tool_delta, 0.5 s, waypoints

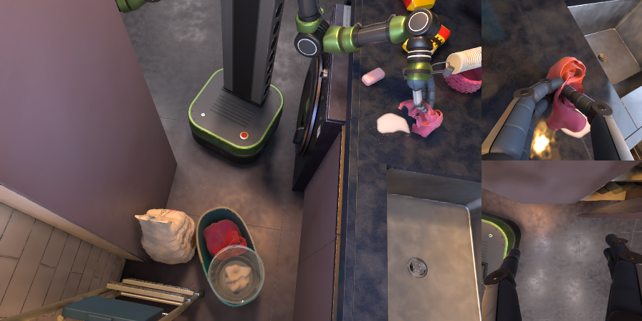R -586 1239 1026, -12 99 -10, -99 -11 10, 126, tips 0 -75 146, 12 74 147, -12 74 147. L 575 852 556, 45 77 -46, -61 -11 -78, 0, tips 0 7 146, 12 -6 147, -12 -6 148. Camera 1920, 2 92 40, 100 -2 0

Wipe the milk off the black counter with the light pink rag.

R500500500 L476472549501500499500t500472482i500524487m500524486
